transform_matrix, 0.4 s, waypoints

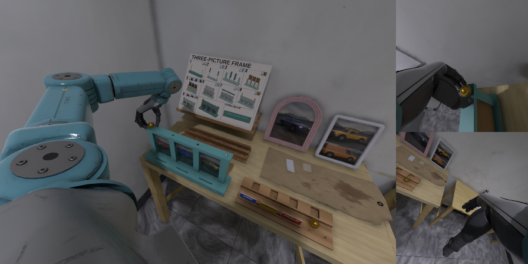R 396 -334 283, 0 0 -100, 100 0 0, 96, tips 15 -12 123, 21 106 124, 4 106 125. L 314 624 192, 0 0 -100, 81 -59 0, 33, tips 15 -23 125, 21 -70 125, 4 -70 125. Base. Head 51 39. Camera 119 66 605, 49 60 -63, 77 -64 0
right matrix: -0.001 1.000 0.000 0.396 1.000 0.001 0.000 -0.334 0.000 0.000 -1.000 0.283; gripper: 0.096; thumb: 0.015 -0.012 0.123; index: 0.021 0.106 0.124; middle: 0.004 0.106 0.125
left matrix: 0.588 0.809 0.000 0.314 0.809 -0.588 0.002 0.624 0.002 -0.001 -1.000 0.192; gripper: 0.033; thumb: 0.015 -0.023 0.125; index: 0.021 -0.070 0.125; middle: 0.004 -0.070 0.125
base: 0.000 0.000 0.000
head: 0.883 0.688

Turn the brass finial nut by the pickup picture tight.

right matrix: 0.000 1.000 0.000 0.395 1.000 0.000 0.000 -0.334 0.000 0.000 -1.000 0.283
left matrix: 0.640 0.769 0.001 0.314 0.769 -0.640 0.002 0.625 0.002 -0.001 -1.000 0.192; gripper: 0.019; thumb: 0.015 -0.030 0.125; index: 0.021 -0.062 0.125; middle: 0.005 -0.063 0.125
